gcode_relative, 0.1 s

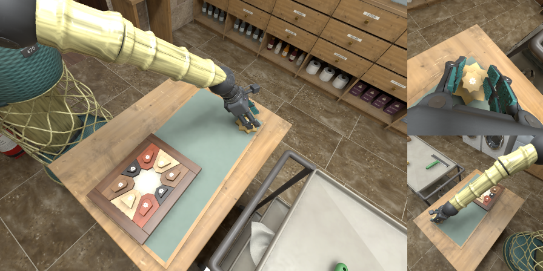R 995 142 53, 60 20 -77, 31 -95 -1, 48. Camera 944 -376 676, -13 51 -85, 93 36 7

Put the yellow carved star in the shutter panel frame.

G91 G1 X0.0 Y-0.1 Z4.0 A0.0 B0.0 C0.0 S38.7
